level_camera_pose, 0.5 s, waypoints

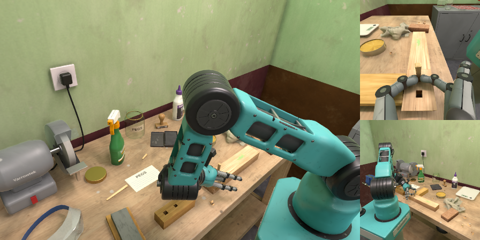R 170 595 614, 66 45 61, 70 -5 -71, 3, tips 0 -11 108, 19 78 116, 0 6 110, -19 76 116. Camera 1466, 4 54 84, 100 -7 0
R543649404566545561570495429003t500500500i500500500m500500500r500500500

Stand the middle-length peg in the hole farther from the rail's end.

R543648404566545560570495428005t500498500i500501499m500501500r500499501
